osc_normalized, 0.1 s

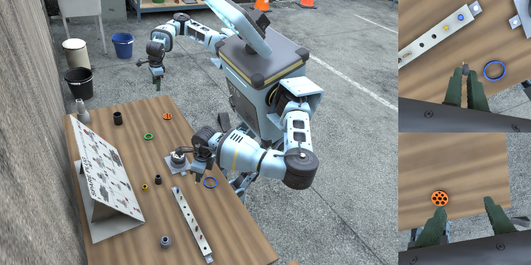R 407 -346 166, 0 0 -100, -1 -100 0, 58. L 441 277 133, 1 1 -100, -69 -72 -1, 9. Base. Camera 777 828 954, -37 -64 -67, -90 42 8

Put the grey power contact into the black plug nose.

[0.000, 0.000, 0.000, 0.000, 0.000, 0.000, -0.06, -0.009, -0.146, 0.011, 0.000, 0.000, 0.000, 0.87, 0.000, 0.000, 0.000]
